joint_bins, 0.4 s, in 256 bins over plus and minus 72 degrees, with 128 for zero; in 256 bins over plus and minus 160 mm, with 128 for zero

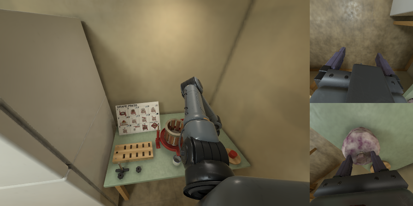R joints 6 101 -137 109 30 -2 -84, -213 -536 857, -16 6 -98, -32 -95 -1, 56. L joints -11 -3 -8 118 -16 -108 23, 350 160 851, 0 0 -100, 0 -100 0, 94. Torso joints 555. Base. Head -85 37. Camera 167 -87 1623, 6 -80 -60, -100 -8 0

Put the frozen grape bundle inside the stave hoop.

126 126 130 127 129 127 129 43 128 128 128 128 128 128 128 255 128 128 128 128 128 128
